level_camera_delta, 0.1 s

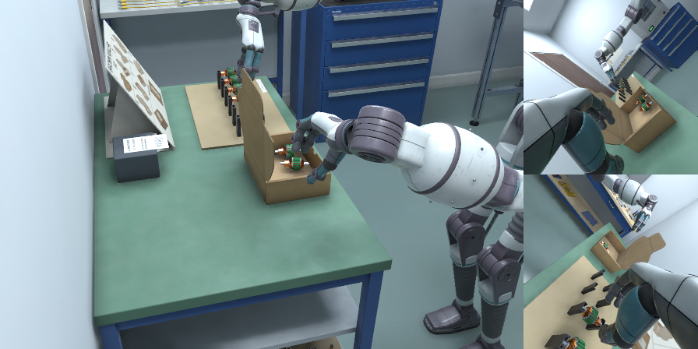R -61 637 1542, -34 94 -8, 23 0 -97, 45, tips 22 25 154, 33 91 155, 9 91 155. L 97 605 978, -42 87 25, 24 37 -90, 62, tips 21 -17 153, 34 -99 154, 9 -99 154. Base. Camera 1656, 0 55 84, 100 0 0

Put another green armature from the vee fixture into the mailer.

R498520500508500493499t500501500i500499500 L500500500500500500501t500500500i500501500m500500500 B500500500
